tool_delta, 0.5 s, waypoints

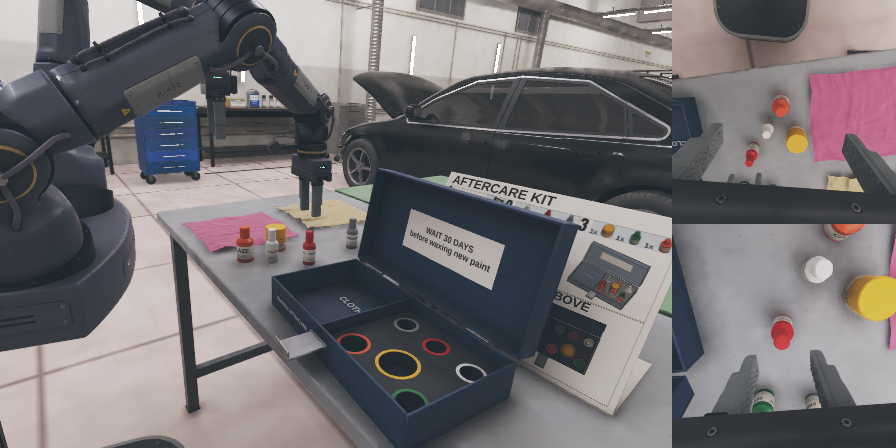R -49 263 892, 1 100 0, -52 1 86, 47. L -254 92 878, 0 100 0, -39 0 92, 110. Base. Camera 403, 1 32 95, 100 -4 0

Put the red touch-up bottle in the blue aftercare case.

R500498571500501499500 L500500499 B500500500
